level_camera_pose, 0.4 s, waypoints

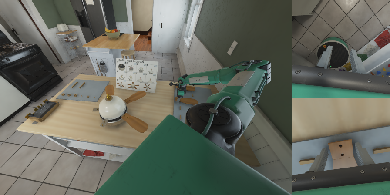R 293 646 629, 1 100 0, 22 -1 97, 65. L -520 374 -355, 0 100 0, -45 0 89, 42. Base. Head -47 45. Camera 674, 0 71 71, 100 0 0
R573662407501600500522499597065 L370594161500600500455500589042 B500500500 E500500

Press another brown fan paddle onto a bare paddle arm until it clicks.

R573662407500600500522500597025
